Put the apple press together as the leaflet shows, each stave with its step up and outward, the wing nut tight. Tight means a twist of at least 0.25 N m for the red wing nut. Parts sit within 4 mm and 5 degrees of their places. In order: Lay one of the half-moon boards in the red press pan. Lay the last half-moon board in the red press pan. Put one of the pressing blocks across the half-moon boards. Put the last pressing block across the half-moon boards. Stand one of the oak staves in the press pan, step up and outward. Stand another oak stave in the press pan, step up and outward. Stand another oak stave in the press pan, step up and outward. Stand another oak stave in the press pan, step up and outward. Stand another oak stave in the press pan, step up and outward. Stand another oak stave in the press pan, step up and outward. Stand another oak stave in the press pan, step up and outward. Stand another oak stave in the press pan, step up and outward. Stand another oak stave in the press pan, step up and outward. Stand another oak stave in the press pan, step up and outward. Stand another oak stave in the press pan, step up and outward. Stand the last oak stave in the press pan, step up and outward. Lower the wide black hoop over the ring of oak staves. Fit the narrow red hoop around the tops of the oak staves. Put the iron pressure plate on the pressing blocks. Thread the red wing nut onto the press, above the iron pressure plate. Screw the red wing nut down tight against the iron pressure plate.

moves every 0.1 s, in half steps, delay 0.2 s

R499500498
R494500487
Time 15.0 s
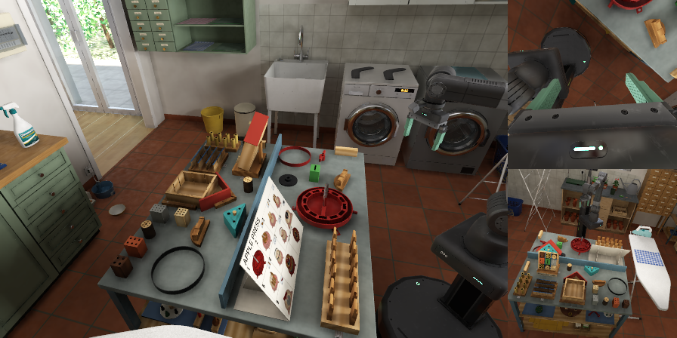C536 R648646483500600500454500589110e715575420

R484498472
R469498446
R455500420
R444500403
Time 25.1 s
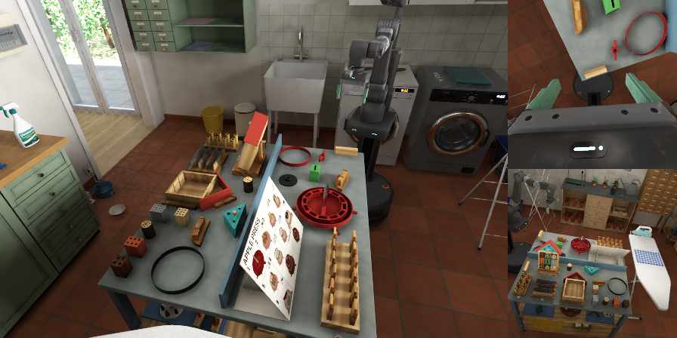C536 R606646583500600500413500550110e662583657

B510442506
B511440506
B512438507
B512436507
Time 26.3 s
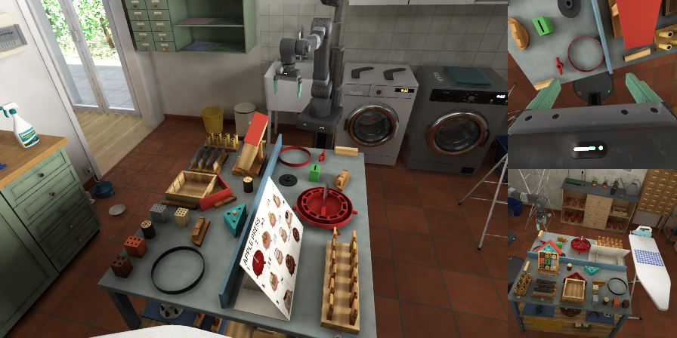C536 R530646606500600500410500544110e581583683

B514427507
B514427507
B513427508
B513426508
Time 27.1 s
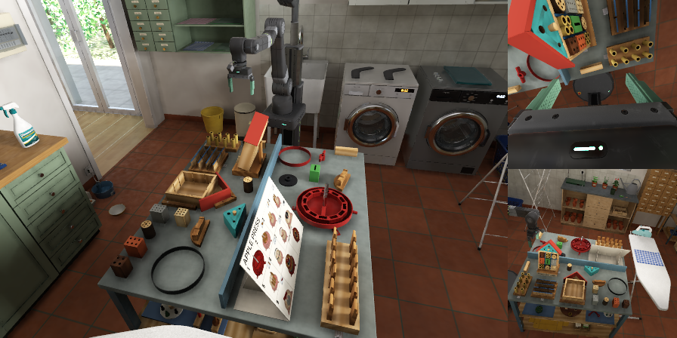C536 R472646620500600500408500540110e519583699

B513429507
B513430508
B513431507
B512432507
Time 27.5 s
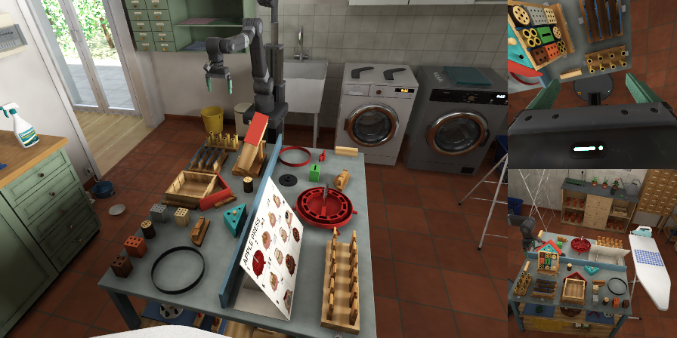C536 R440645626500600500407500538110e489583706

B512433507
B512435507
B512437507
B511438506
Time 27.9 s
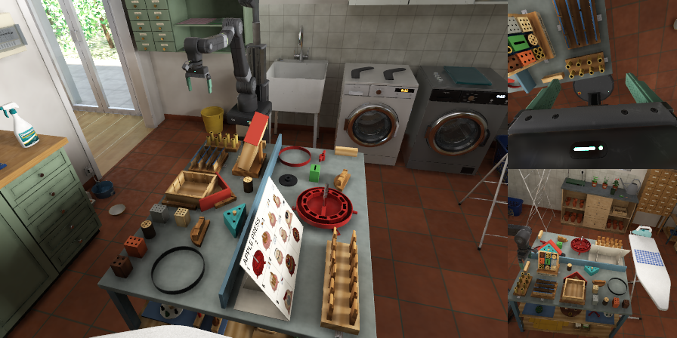C536 R413646631500600500407500536110e460583712

B511440506
B510442506
B510444506
B510446506
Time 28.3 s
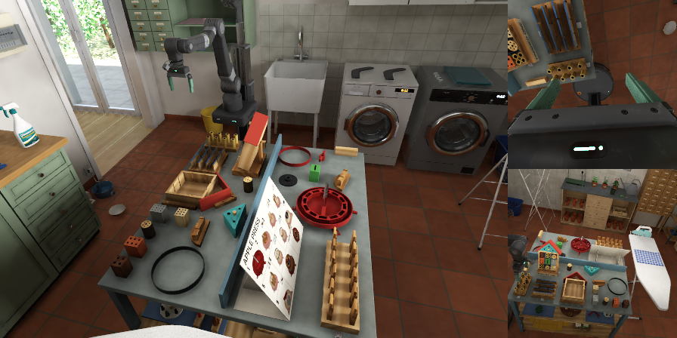C536 R392646634500600500406500534110e434583716

B510449505
B509451505
B508453505
B507456505
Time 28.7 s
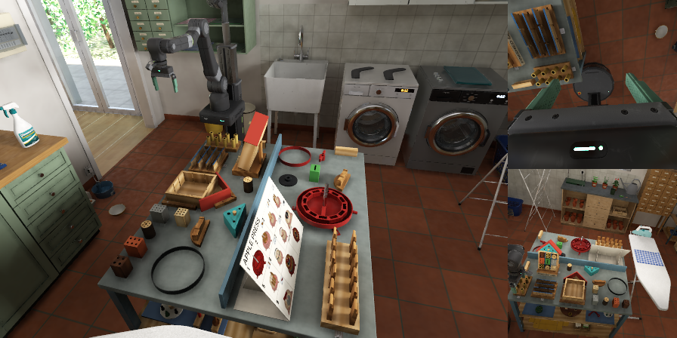C536 R371646637500600500405500533110e412583720

B507459504
B507462504
B507465504
B506468503
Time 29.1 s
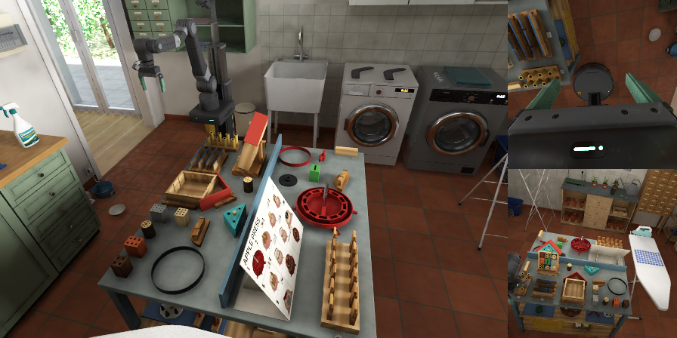C536 R354646639500600500405500531110e394583723

B505471503
B505473503
B504476502
B503480502
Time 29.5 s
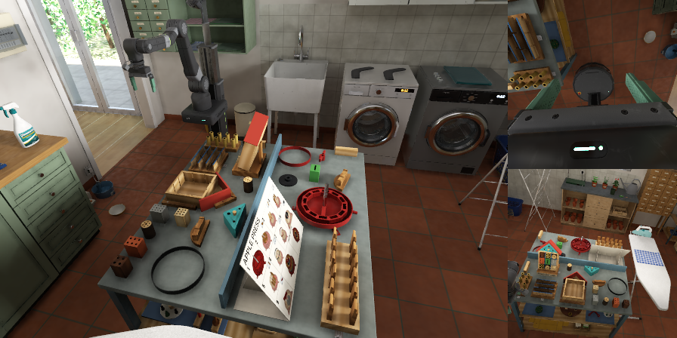C536 R342645640500600500405500530110e381583724

B503484502
B503487501
B502490501
B501493501
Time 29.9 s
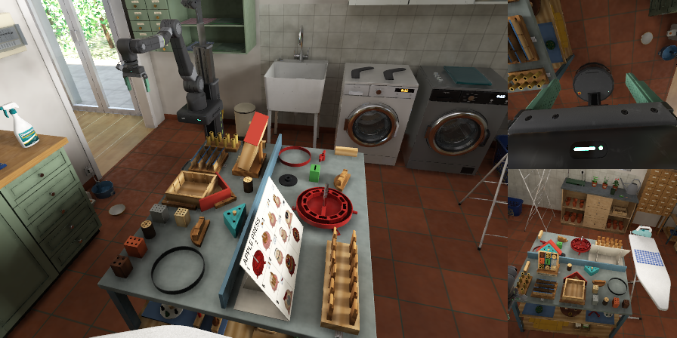C536 R335646641500600500405500530110e374583725

B500496501
hold
hold
hold
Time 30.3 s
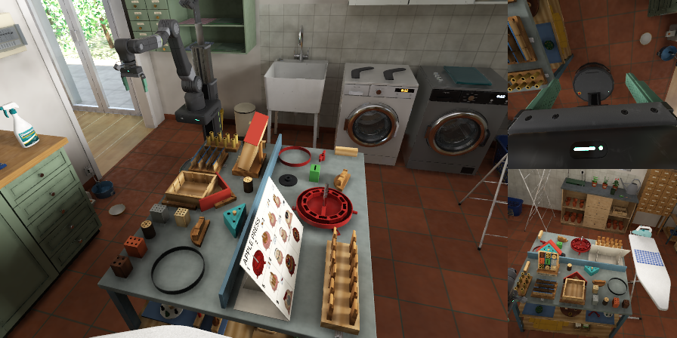C536 R333645641500600500404500530110e372583726

hold
hold
hold
B502498503
B506494507
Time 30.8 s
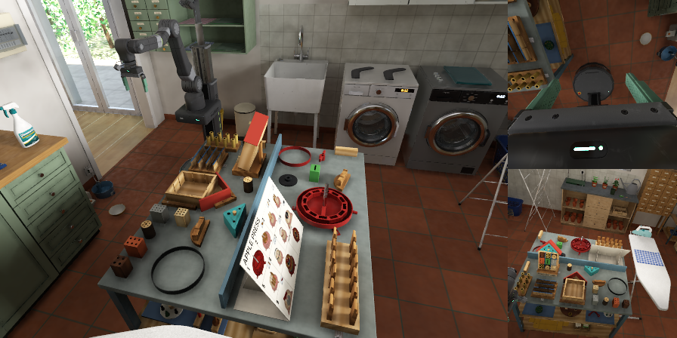C536 R334646641500600500404500529110e372583726

B510490512
B515486517
B519482522
B523479526
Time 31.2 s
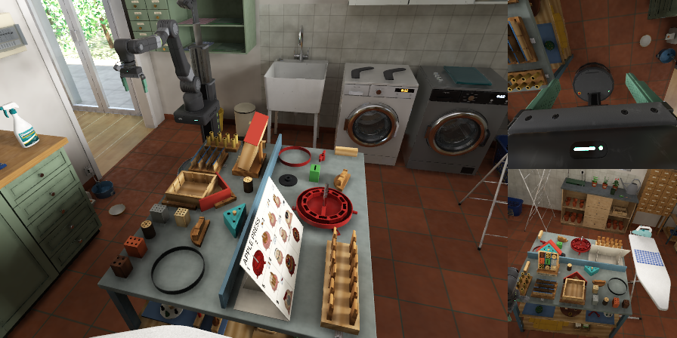C536 R334645637500600500403500526110e369583722

B526476531
B530472535
B534469539
B538467543
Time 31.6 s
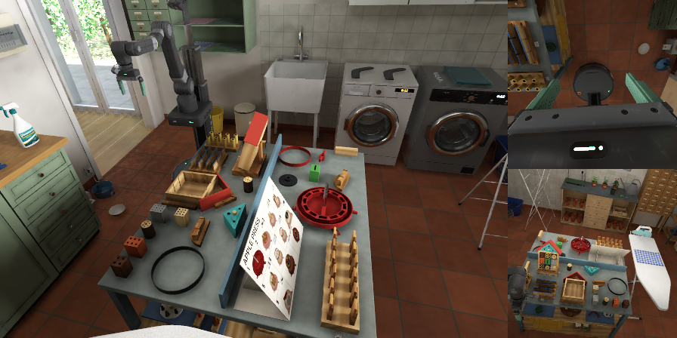C536 R334645624500600500401500517110e361583713

B541464546
B543461549
B545460553
B548458555
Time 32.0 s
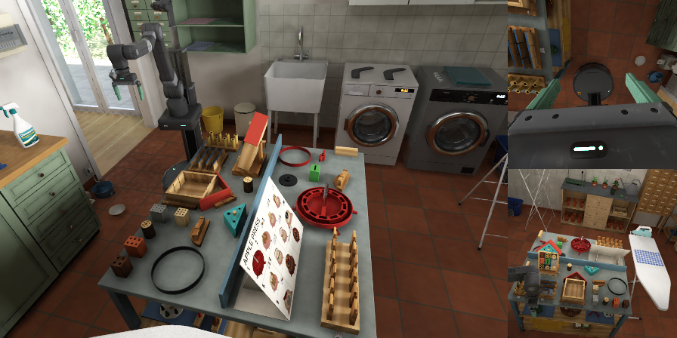C536 R336645605500600500400500503110e350583697

B550456557
B551455559
B553454560
B554453561
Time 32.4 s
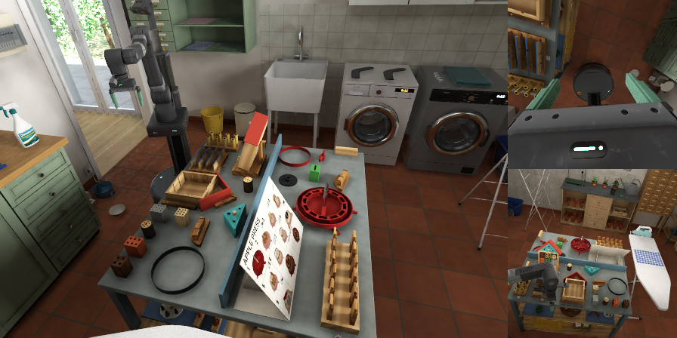C536 R343646583500600500401500485110e341583675

B554453561
B554453561
B554453561
B553454561
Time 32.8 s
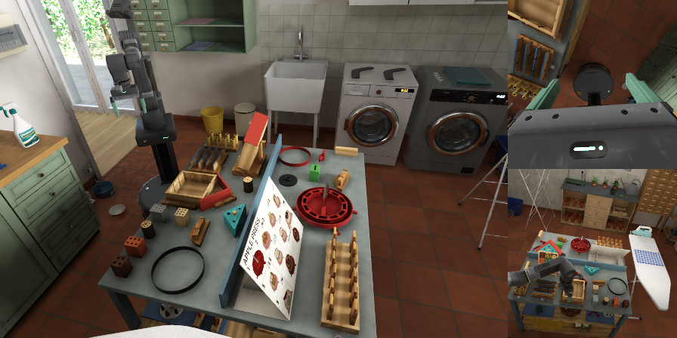C536 R355645560500600500406500467110e336583651

B552455560
B551456558
B549457556
B547458554
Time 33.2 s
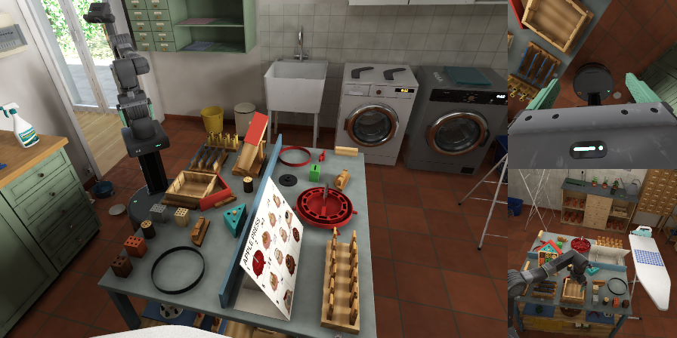C536 R371646541500600500414500450110e335583626

B545460551
B542463548
B539465545
B536468541
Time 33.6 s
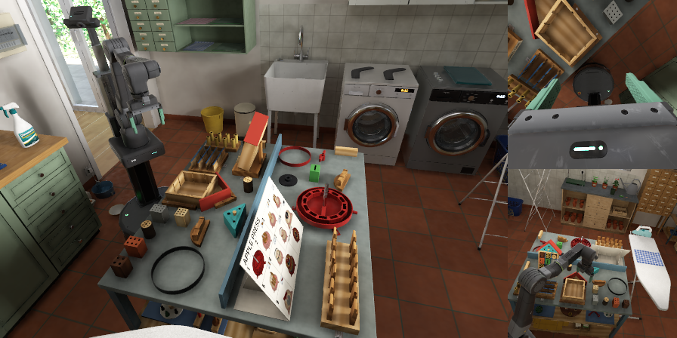C536 R387646526500600500423500436110e338583605

B532471537
B528474533
B525477529
B521480524
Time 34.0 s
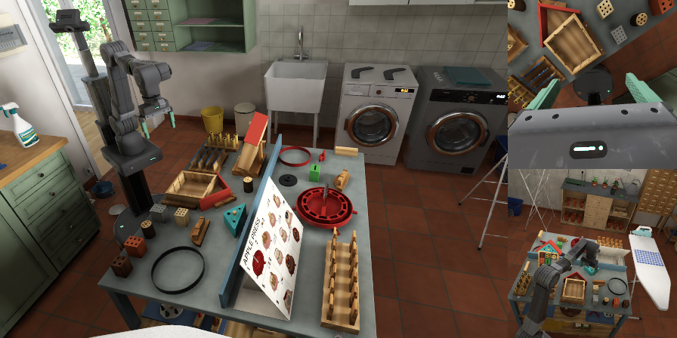C536 R400646518500600500431500428110e342583590

B516484520
B512488515
B508492510
B504496505
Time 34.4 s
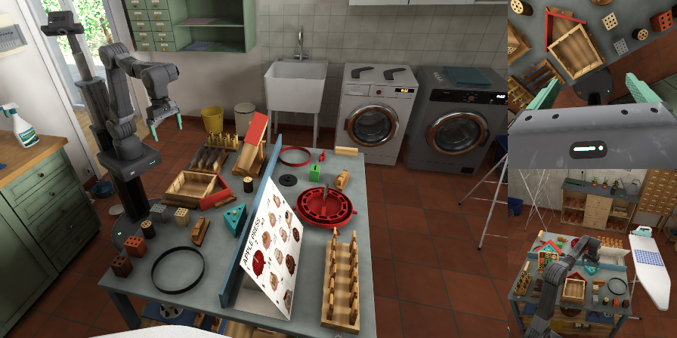C536 R408646514500600500436500423110e345583582

hold
hold
hold
hold
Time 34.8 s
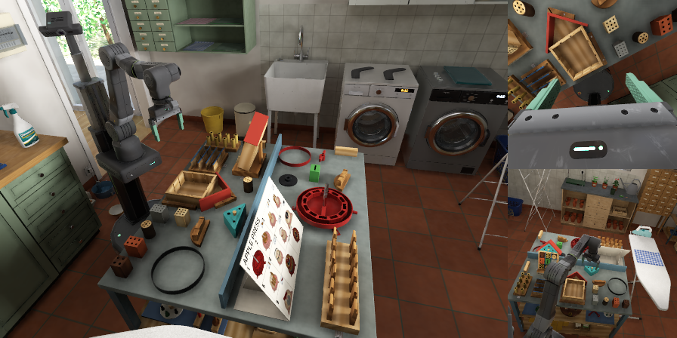C536 R409645514500600500436500423110e345583581

R504512489500506500460
R509530473500514500460
R517556452500526500460
R523574438500534500500
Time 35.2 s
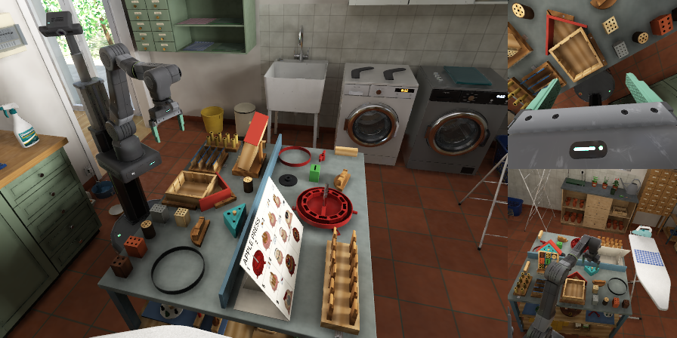C536 R410649511500600500432500426110e348585579

R528584429500538500460
R528586424499540498460
R528586424497540499500
R527586427497540499500
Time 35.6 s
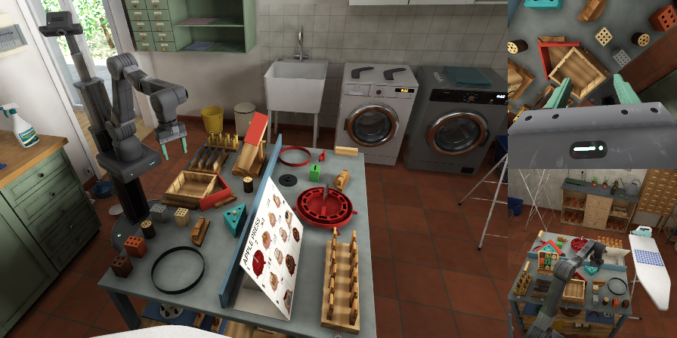C536 R416667495500600501414500448063e358594566

R529586426499540498500
R529586426500540500500
R528586424498540501500
R531586425497540499500
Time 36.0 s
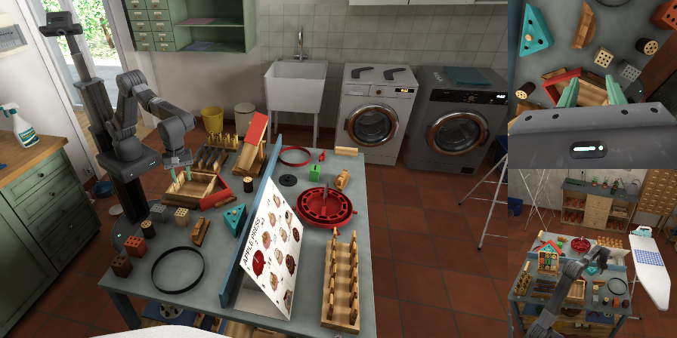C536 R423689476499600501402499481044e369610551

R529586426499540498500
R527588432499538498500
R522592445497530499500
R515590462497520499500
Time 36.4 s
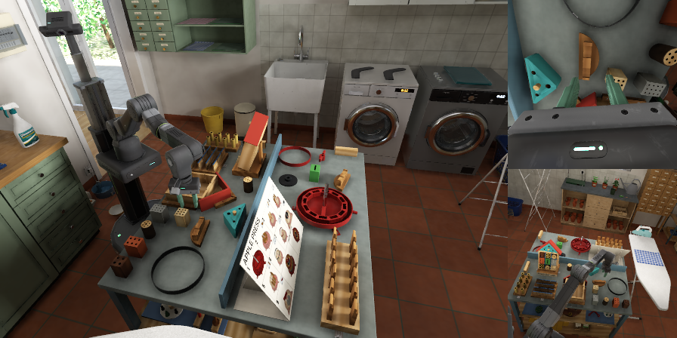C536 R429707461500600501400500508044e378633537

R507572481499510498500
R502548495
R501522502
hold
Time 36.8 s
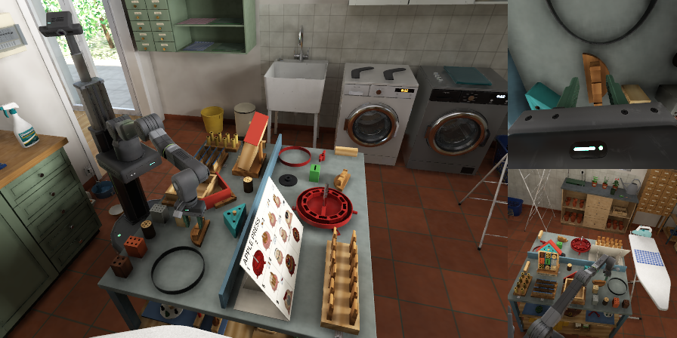C536 R431723456500600501402500517044e381646532

hold
hold
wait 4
R496512506
R492528511
